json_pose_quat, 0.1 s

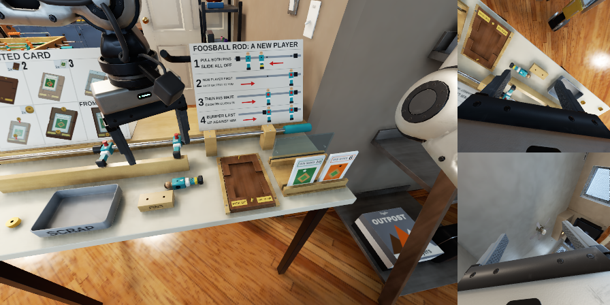R 264 -386 784, -50 -47 73, -83 1 -56, 110. L 360 170 244, 0 0 -100, -66 75 0, 90. Base. Head 7 42. Camera 123 11 461, 73 10 -67, 13 -99 0
{"right": {"position": [0.264, -0.386, 0.784], "rotation": [0.606, -0.038, -0.368, 0.704], "gripper": 0.110}, "left": {"position": [0.360, 0.170, 0.244], "rotation": [0.001, -0.353, 0.936, -0.001], "gripper": 0.090}, "base": [0.000, 0.000, 0.000], "head": [0.131, 0.739]}

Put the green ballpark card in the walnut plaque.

{"right": {"position": [0.321, -0.362, 0.811], "rotation": [0.770, 0.030, -0.214, 0.600]}}
